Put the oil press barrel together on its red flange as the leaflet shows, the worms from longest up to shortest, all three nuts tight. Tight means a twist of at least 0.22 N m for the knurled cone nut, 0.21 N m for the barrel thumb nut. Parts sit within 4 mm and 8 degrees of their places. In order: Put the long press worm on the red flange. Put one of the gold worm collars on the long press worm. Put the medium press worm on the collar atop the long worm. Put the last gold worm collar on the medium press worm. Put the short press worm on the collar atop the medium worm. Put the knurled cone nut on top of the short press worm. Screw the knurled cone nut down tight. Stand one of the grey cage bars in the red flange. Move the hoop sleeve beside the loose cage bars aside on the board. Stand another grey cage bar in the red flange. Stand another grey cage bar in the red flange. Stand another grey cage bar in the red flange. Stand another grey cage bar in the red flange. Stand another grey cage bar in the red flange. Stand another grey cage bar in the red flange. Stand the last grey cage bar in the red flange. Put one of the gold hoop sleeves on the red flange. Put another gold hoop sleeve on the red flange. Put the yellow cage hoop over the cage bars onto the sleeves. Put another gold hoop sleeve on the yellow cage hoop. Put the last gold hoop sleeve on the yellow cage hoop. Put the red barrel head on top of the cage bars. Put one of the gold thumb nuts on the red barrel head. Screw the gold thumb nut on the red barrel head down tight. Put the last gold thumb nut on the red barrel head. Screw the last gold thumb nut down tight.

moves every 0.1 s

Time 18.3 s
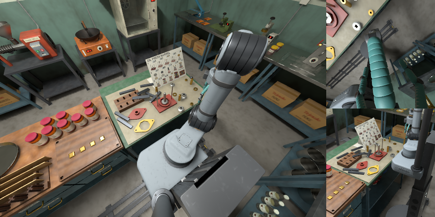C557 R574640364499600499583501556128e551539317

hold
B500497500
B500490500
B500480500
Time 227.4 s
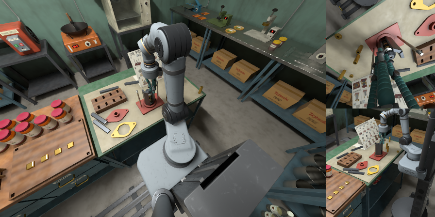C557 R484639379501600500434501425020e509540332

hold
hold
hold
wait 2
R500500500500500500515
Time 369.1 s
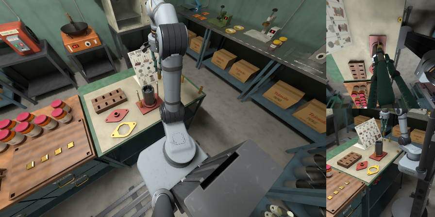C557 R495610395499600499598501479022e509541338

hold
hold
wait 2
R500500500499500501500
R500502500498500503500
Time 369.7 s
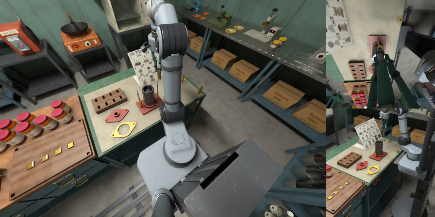C557 R495611395498600498598501479022e509541339

R500504500497500505500
R501505500497500505500
R500505500497500505500
R500505500497501506500
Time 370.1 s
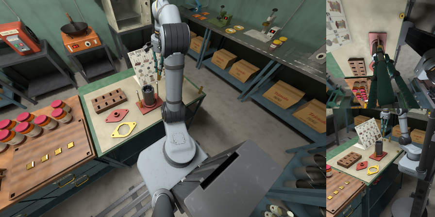C557 R495613395491599494598507479022e511542341

R500505500497501506500
R500504500497500505500
R500504500497500505500
R499504499498500504500
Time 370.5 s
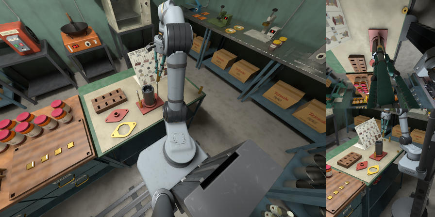C557 R495615395484598490597514478022e514543344

R498503498
R497502497
R495502497500500499500
R495503497501500498500
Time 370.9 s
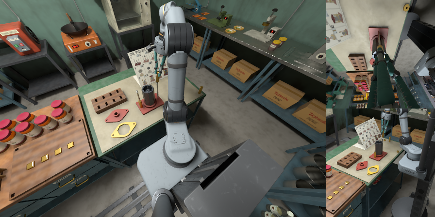C557 R494616395481598489596516478022e514543344

R495502497502500497500
R496500497503500495500
R496501497504500494500
R497502498505500493500
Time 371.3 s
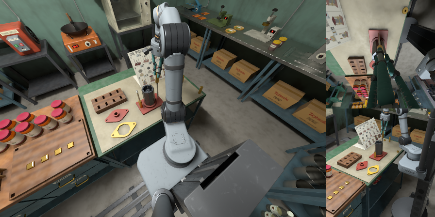C557 R492617393489599494597510479022e510542339

R499503499505500493500
R501504501504500494500
R502504502
R503505502501500498500
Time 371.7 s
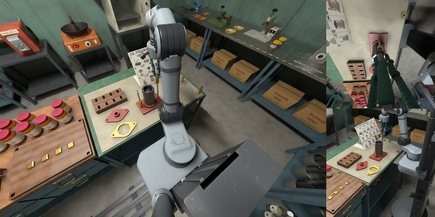C557 R492619393497600499598503479022e508541336

R502505501
R501504501502500498500
R500503500502500498500
R499502499502500498500
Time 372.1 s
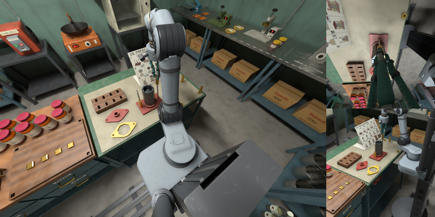C557 R491621393498600500598502479022e507541335

R499502499
hold
hold
hold
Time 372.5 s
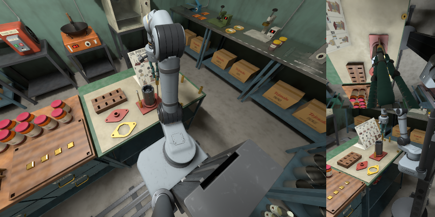C557 R491622392499600501598501479022e506540334

hold
R499509500500500499500
R500520500
R500530500
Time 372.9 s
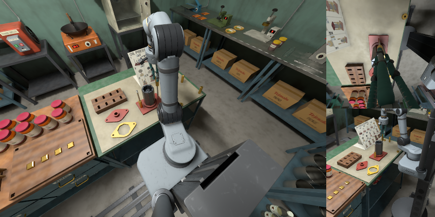C557 R491626392500600501598500479022e505541335

R500536500
R500539500
R500540500
R500539501
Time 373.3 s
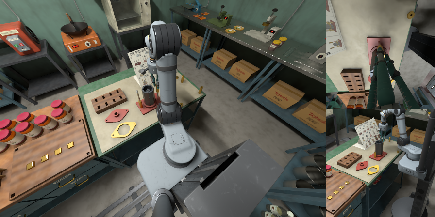C557 R491643392500600501598500479022e503542340

R500538501
R500535501
R500530501
R501520501
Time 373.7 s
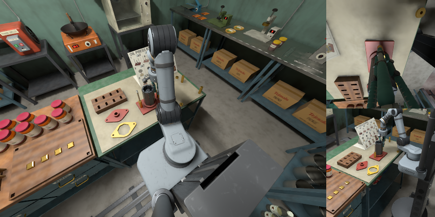C557 R491659392500600501598500478022e501546348

R501512501
R500508501
R500506501
R500503501
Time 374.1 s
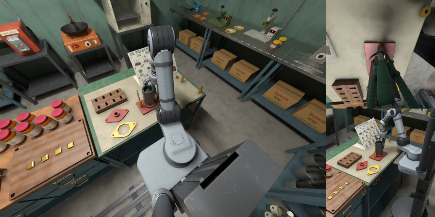C557 R491663392500600501598500478022e500547351

hold
hold
R500501500501500500515
R500500500501500500511
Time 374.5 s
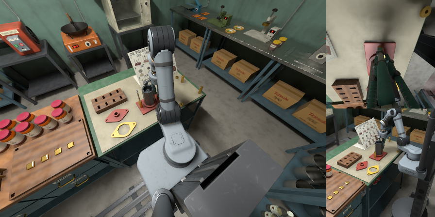C557 R491663392500600502598500478026e500547350

R500499500
R501497499
R500491499
R500483499
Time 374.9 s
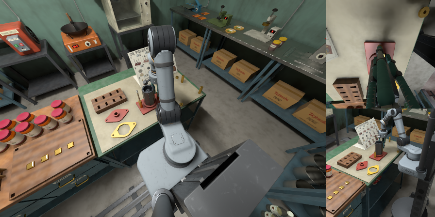C557 R491660392500600502598500478033e501547349

R500472500
R500463499
R500455499
R500450499
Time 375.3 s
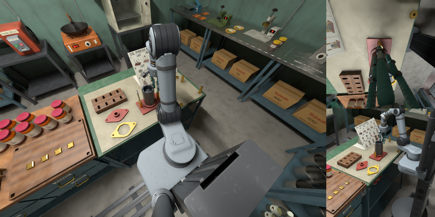C557 R491643392500600503598501479033e503543340

R500448499
R501452498499500499503
R503467488
R506484477499499500514
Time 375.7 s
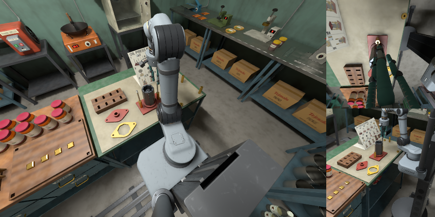C557 R492626388500600503598500479038e506540332

R510502464499497500500e513495470
R513515456499496500518
R512522451499496500500
R506524450499496500518
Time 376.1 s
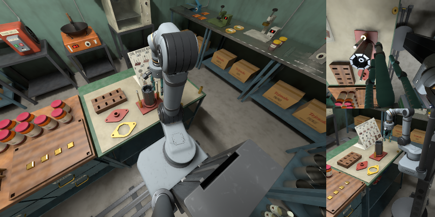C557 R497632369500600503599501484060e511538316

R493526451499495499500
R480527455498495499518
R466526464498496500500
R459523473499496500516
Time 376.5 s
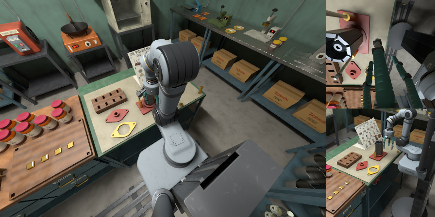C557 R487644352500600502600500491082e510539305

R469516483499497500500e498498513
R481509490e514499520
R490505494499499502500e513499517
R490504495e506499512
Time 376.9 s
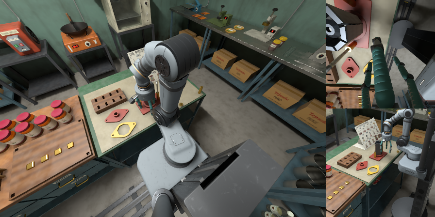C557 R478648347501600502600499494091e510539310

R488505494e500499510
R488505495500499501500e497500508
R490505495e495500507
R490505495e494500506
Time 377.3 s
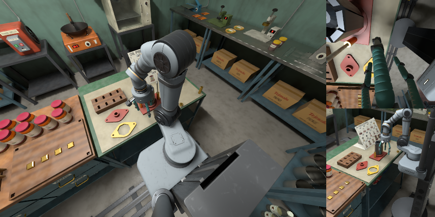C557 R474650345501600502600499495091e509538314

R485507493499499500509e490500507
R471513487499497500500e477501513
R457519480500496501518e464503517
R451523476500496501500e456506515
